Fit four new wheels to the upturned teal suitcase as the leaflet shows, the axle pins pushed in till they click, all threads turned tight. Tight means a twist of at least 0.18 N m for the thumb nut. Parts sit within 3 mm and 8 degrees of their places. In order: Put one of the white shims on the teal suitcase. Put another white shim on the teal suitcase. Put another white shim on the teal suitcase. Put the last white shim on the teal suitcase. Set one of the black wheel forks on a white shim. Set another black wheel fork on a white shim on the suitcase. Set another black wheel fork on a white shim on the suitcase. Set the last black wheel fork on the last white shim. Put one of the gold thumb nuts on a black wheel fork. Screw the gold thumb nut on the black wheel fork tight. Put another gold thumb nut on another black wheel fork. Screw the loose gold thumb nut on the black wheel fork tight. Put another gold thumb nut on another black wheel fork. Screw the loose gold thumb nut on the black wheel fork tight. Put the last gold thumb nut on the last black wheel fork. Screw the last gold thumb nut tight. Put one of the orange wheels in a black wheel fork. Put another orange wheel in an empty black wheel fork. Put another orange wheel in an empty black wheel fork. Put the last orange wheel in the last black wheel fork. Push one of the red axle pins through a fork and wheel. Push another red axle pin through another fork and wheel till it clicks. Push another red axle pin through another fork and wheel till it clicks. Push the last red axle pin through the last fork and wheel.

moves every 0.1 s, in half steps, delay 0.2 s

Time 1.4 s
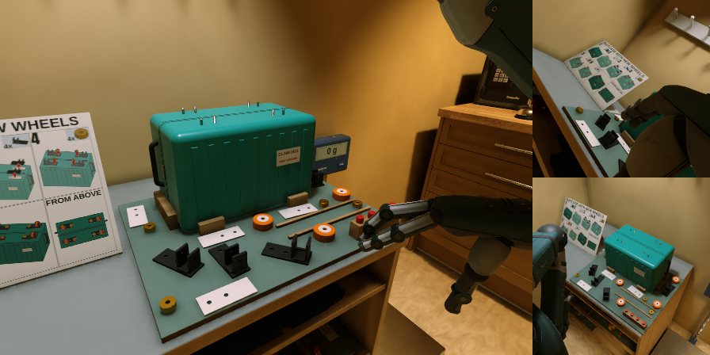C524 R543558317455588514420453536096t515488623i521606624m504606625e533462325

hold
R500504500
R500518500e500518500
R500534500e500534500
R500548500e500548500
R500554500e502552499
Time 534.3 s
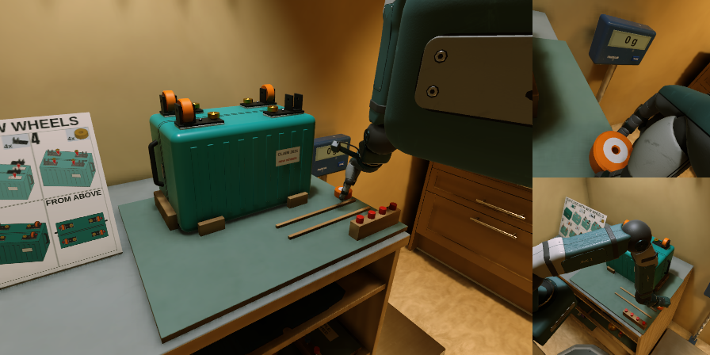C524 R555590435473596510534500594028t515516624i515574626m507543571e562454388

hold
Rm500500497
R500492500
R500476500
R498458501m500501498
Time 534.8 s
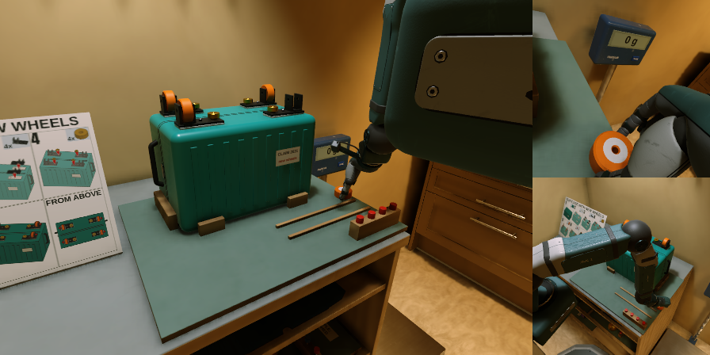C524 R555590435473596510534500594028t515516624i515574626m507543567e562454388

R496442501500498500500
R492428503499494496500
R485414505499486492500
R477402508500480487500
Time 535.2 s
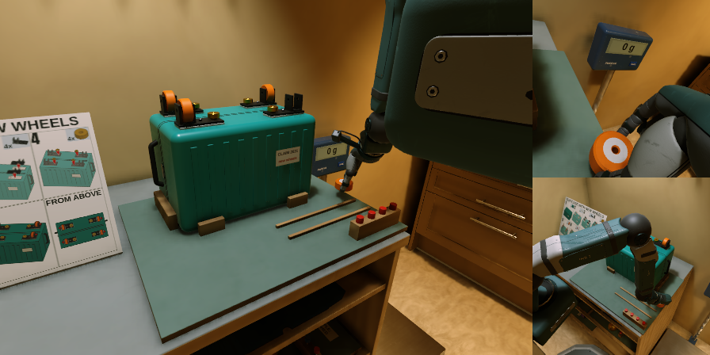C524 R554581435474596510534500594028t515516624i515574626m507544565e562443386

R470398510499476485500
R466398512499472484500
R461400511498470482500
R460402512500468481500
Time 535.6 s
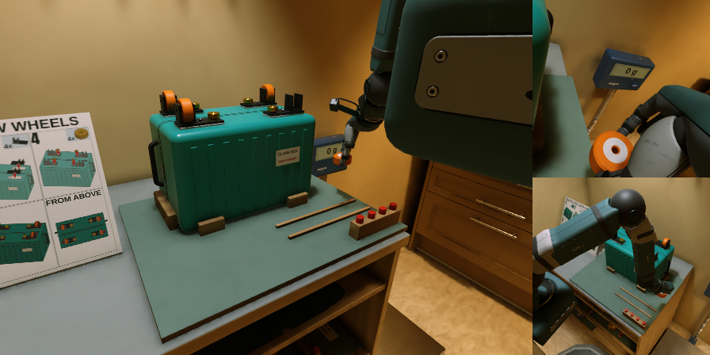C524 R550560437482598506519497598028t515516624i515574626m507544565e558424378

R459406510500468481500
R458410508501468483500
R456414508501468483500
R454418507501468483500
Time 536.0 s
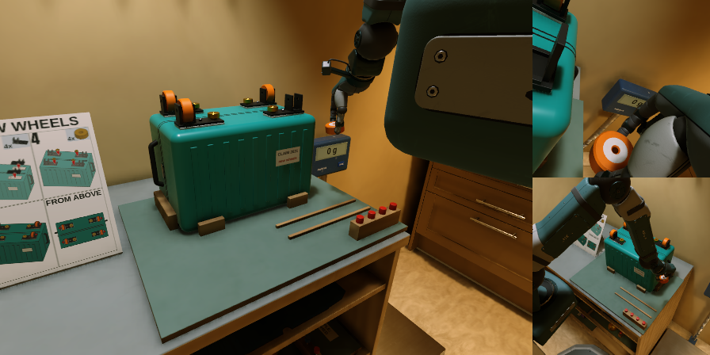C524 R542540439494600504495496600028t515516624i515574626m507544565e555409367

R454422507501468483500
R451430504502468482500
R448440501502466482500
R446456497503468484500
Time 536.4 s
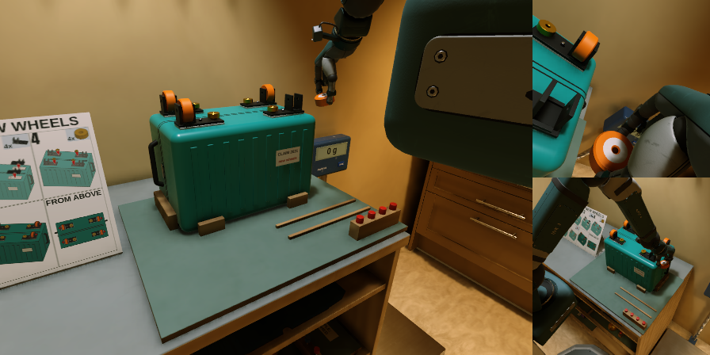C524 R534523440506600505472497596028t515516624i515574626m507544565e552400358

R445474493502470487500
R455488492501478489500
R475496496501488496500
hold
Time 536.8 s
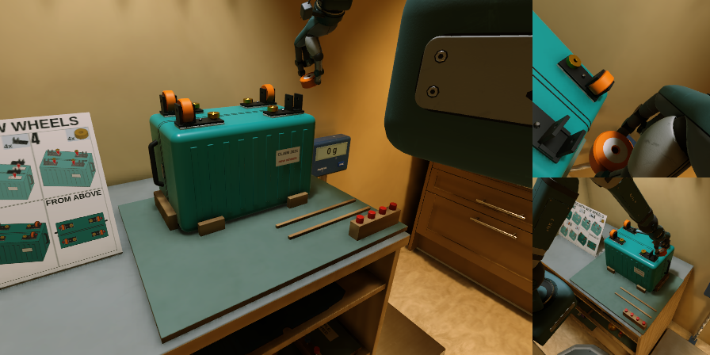C524 R523515439516598509451500587028t515516624i515574626m507544565e548397354

hold
hold
R495514497
R492528496
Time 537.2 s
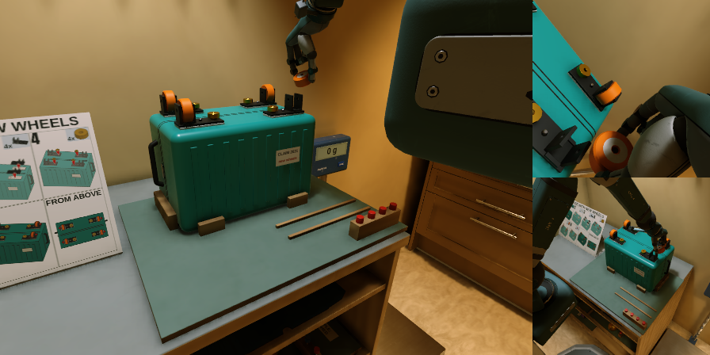C524 R522515439517598510448500585028t515516624i515574626m507544565e548397354

R497526499
R505516503
R510508505
R513510506502500499500
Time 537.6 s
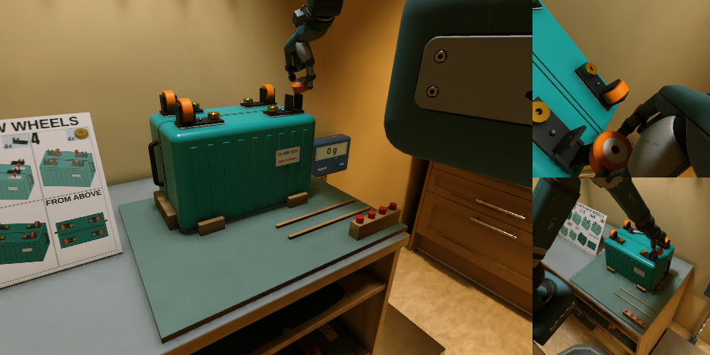C524 R521519439517598510448500585028t515516624i515574626m507544565e547400356

R510514505
R505518503
R503516501
R500514500
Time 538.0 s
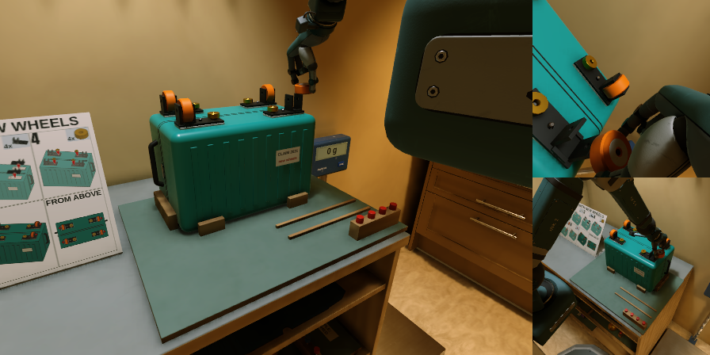C524 R523522440517598511448500586028t515516624i515574626m507544565e547401358

R497514499
R497512497
R495512497
R494510496
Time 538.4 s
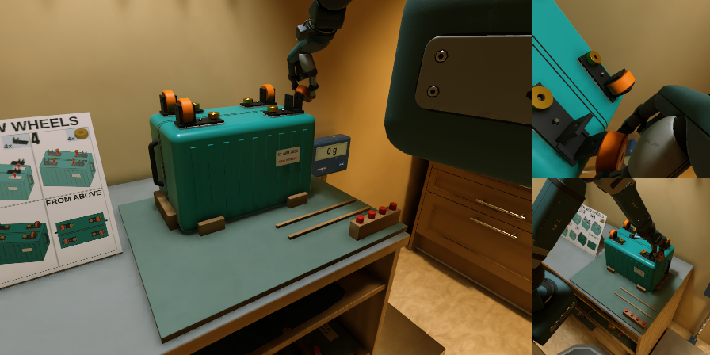C524 R523525440517598511448500586028t514516624i515574626m507544565e546403360

R494506496498500501500
R494504496
R495502497
R497498499
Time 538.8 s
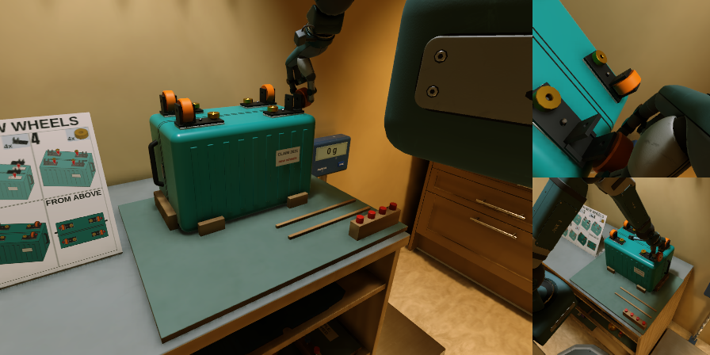C524 R522527439517598510448500586028t514516624i515574626m507544565e546404361

R503494501
R505486503
R505474503
R503464501
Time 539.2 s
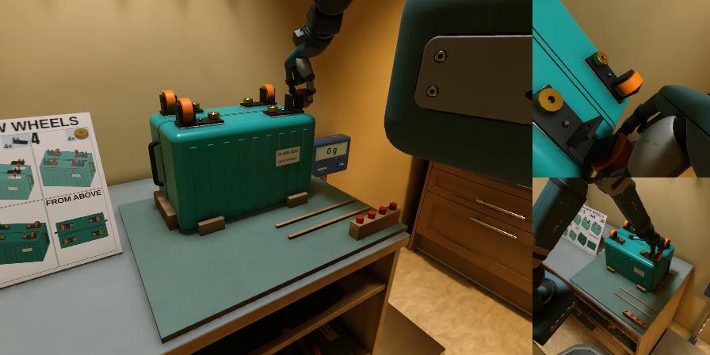C524 R522526439517598510448500586028t514516624i515574626m507544565e546403360

R500460500
R495460497
R484468491499500503500
R473480484497500503500
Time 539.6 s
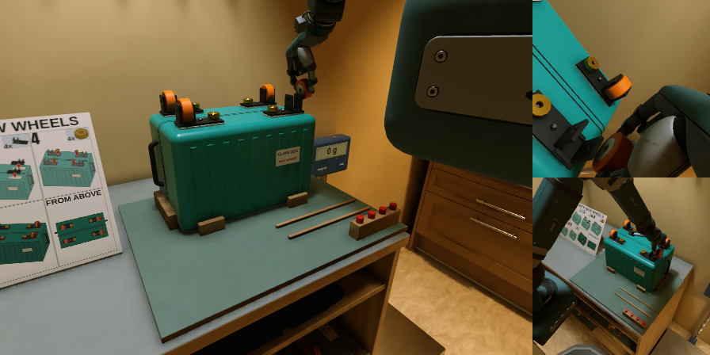C524 R522519439517598510448500586028t514516624i515574626m507544565e547399356

R468494481497500505500
R469502483497500505500
R482502489
R492500496
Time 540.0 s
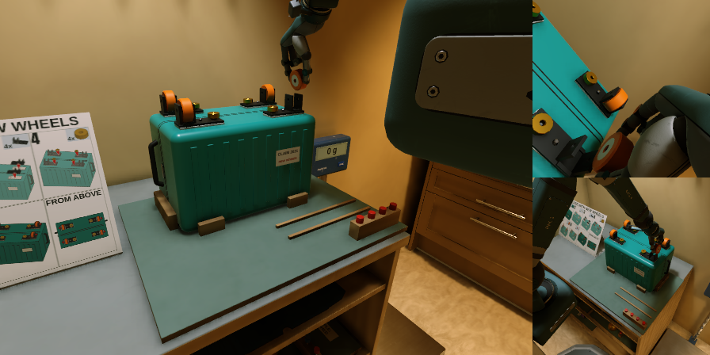C524 R517516436514599509448500586028t514516624i515574626m507544565e546397353

hold
hold
R498508501
R500514500
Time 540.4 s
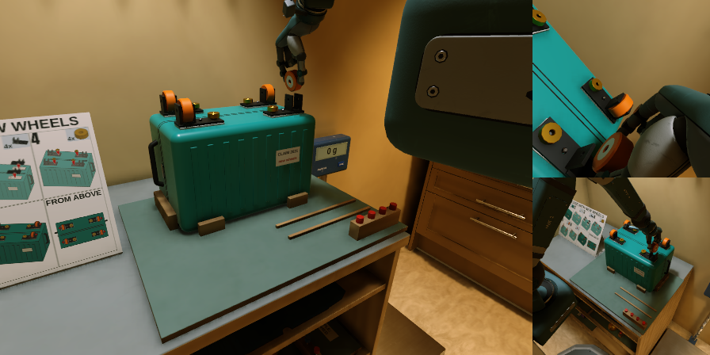C524 R515516435513599508448500586028t514516624i515574626m507544565e545397353

R500516500
R500516500
R502512499
R503508501
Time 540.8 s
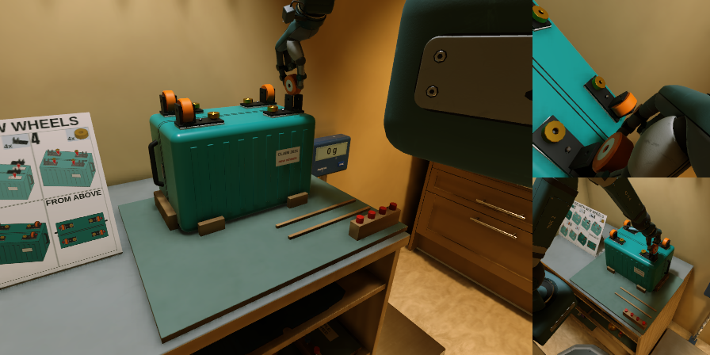C524 R515519435513599508448500586028t514516624i515574626m507544565e545399355

R503506501t502507500
R503506501
R503510501
R503516501
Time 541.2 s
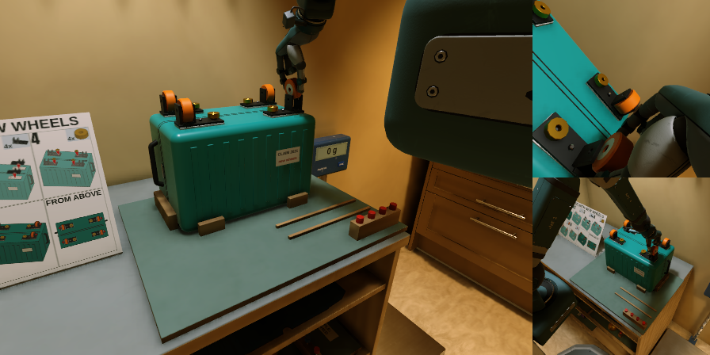C524 R515521435514599508448500586028t515516625i515574626m507544565e544400356

R502518499
R500518500
R500518500
R500518500
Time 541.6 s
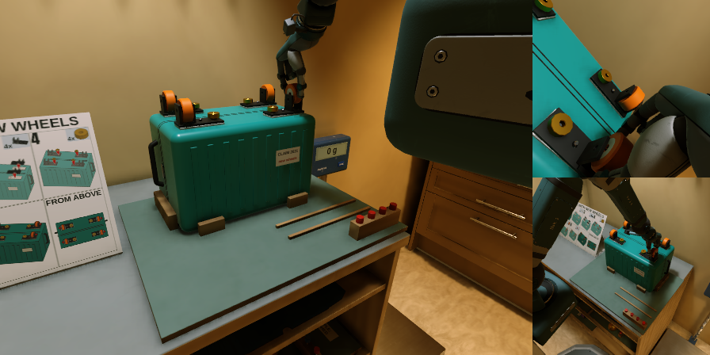C524 R516524435514599508448500586028t515516625i515574626m507544565e544402358

hold
R500504500
hold
Rt500508499
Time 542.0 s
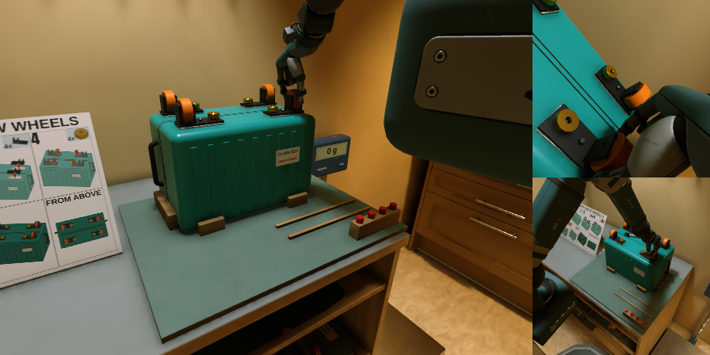C524 R516527435514599508448500586028t515516625i515574626m507544565e543403359

Rt500506499i500495499
Rt500502500i500498500
Rt500499500i500501500
Rt500497500i500503500
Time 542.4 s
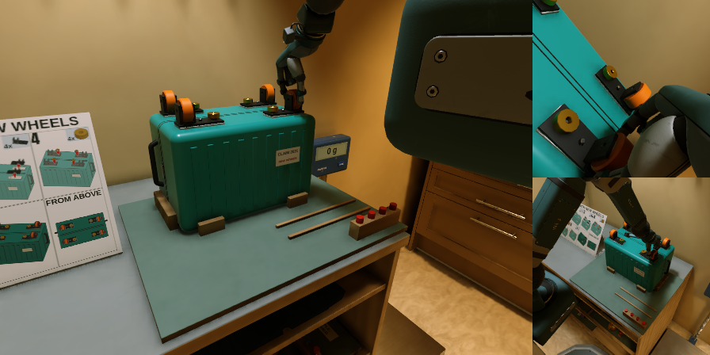C524 R515527435514599508448500586029t515516625i515575626m507544565e543403359

Rt500495500i500505500
Rt500491500i500510500m500499504
Rt500495500i500507500m500500506
Rm500499507
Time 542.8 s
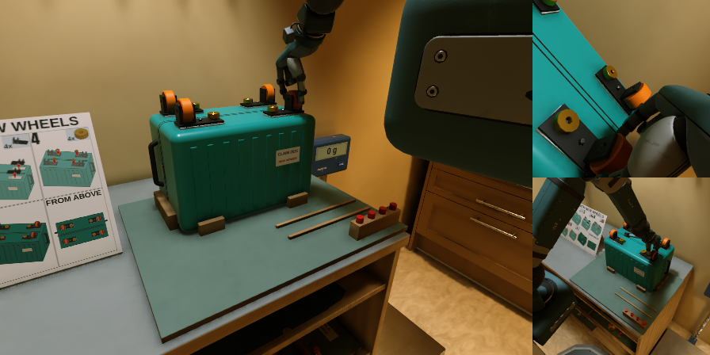C524 R515527435514599508448500586037t515511625i515580626m507544566e543403359

Rt500501500m500500505
Rm500500503
Rm500500502
hold
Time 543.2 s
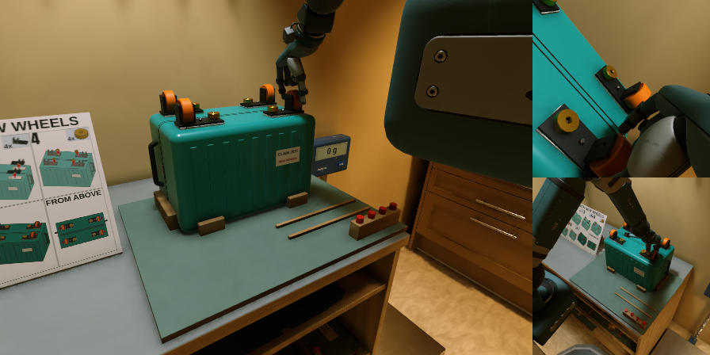C524 R515527435514599508448500586040t515509625i515584626m507543574e543403359

hold
R506464500501504504500t500509500i500489500
R516432499503512508500
R534442495503522514500t500509500i500489500
R549480490503532520500t500509499i500493499
R558512485505542528500t500510500i500493500
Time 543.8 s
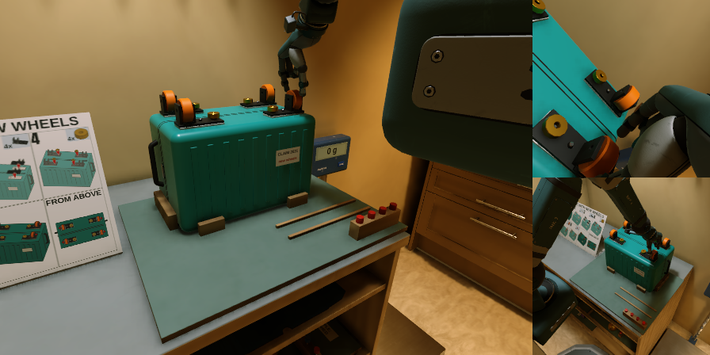C524 R518518435510599509454497589028t515516625i515575626m507543574e547397353

R564532476506546532500t500505500i500496500
R565544467508548535500t501507498i501489498m500500499
R563554462508548537500t500503500i500497500m499500500
R562564460510546537500t501511497i501489497m500500499
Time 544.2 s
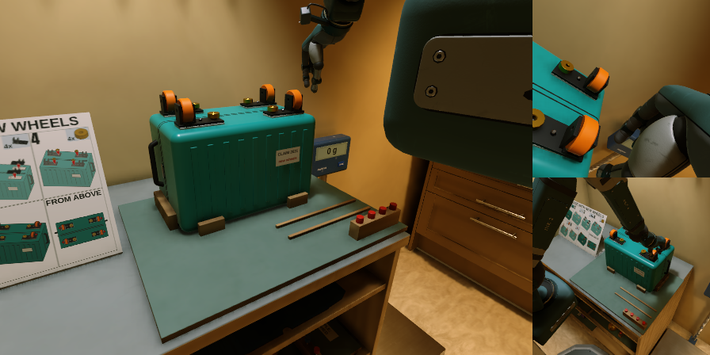C524 R529521431493599512484487598016t515525625i515568626m507543574e552397355

R564570457511546539500t500500501i500503501m500500501
R562572454511546539500
R559572450513544540500i499506501
R559574449516544541500
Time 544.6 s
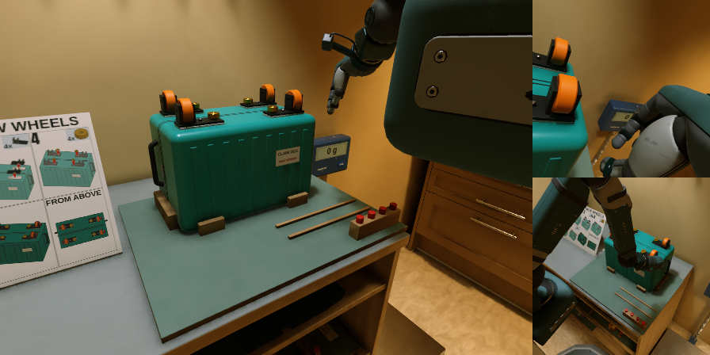C524 R541534423471593525522481596007t516531624i516562625m507543574e556408366

R560576446518542540500
R561580443518542540500
R560580440520540540500
R557580438520538540500
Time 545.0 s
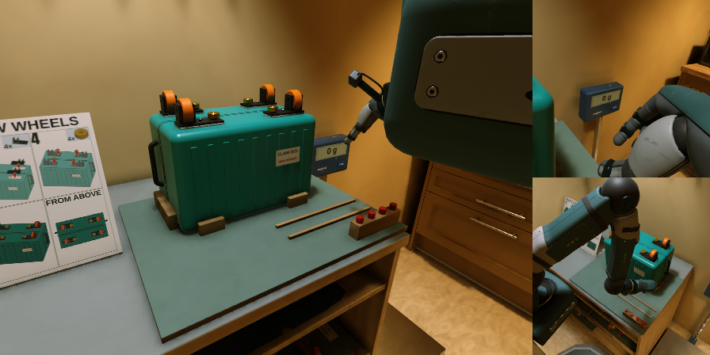C524 R552549413456578545555484582012t515528625i515566625m507543574e563432382

R554578435522538539500
R551576432520534535500
R547572431519532532500
R537566441515524525500
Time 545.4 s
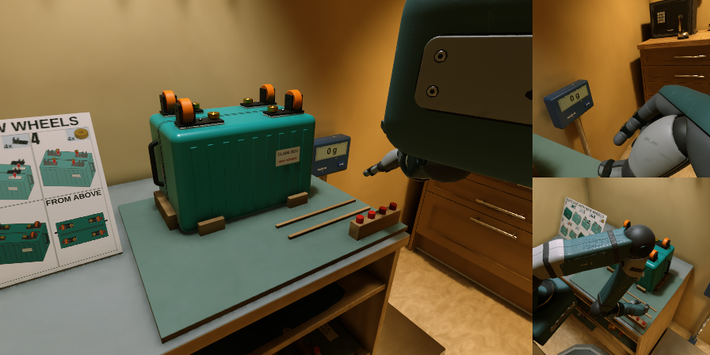C524 R564565401452556568579494561012t515528625i515566625m507543574e573466388

R526556451510518518500
R514534472505510509500
hold
hold
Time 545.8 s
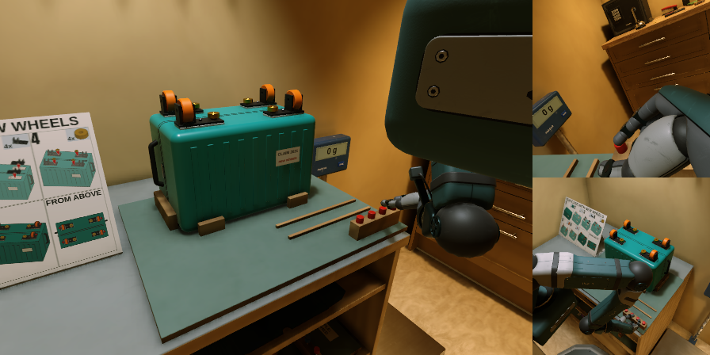C524 R571578389456541580588503547012t515528625i515566625m507543574e579487384

R500500500
R498502501
R495508510502498499500
R491512518504496499500
